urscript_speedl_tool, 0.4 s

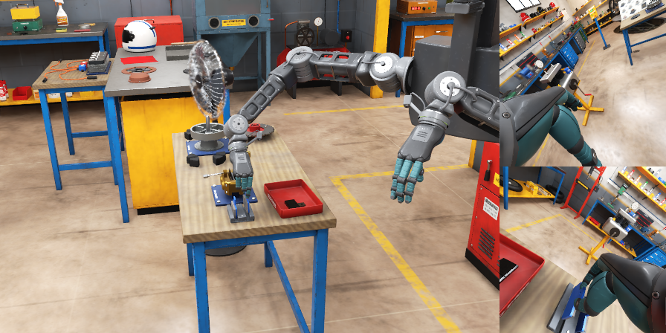R -27 765 1587, 0 100 0, 17 0 -99, 9, tips 15 30 124, 16 64 125, 6 44 69, -10 40 61. L 341 503 1062, 0 100 0, 65 0 76, 96, tips 15 12 123, 21 -106 124, 4 -106 125, -13 -107 122. Camera 850, -1 39 92, 100 2 0

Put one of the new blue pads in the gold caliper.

speedl(in_tool([-0.006, -0.091, -0.161, 0.00, -0.01, 0.00]), a=5) # right
rq_move(255) # right
set_thumb([0.000, 0.000, 0.000]) # right
set_index([0.000, 0.000, 0.000]) # right
set_middle([0.000, 0.000, -0.010]) # right
set_ring([0.000, 0.001, -0.008]) # right
speedl(in_tool([0.000, 0.000, 0.000, 0.00, 0.00, 0.00]), a=5) # left
rq_move(0) # left
set_thumb([0.000, 0.000, 0.000]) # left
set_index([0.000, 0.000, 0.000]) # left
set_middle([0.000, 0.000, 0.000]) # left
set_ring([0.000, 0.000, 0.000]) # left
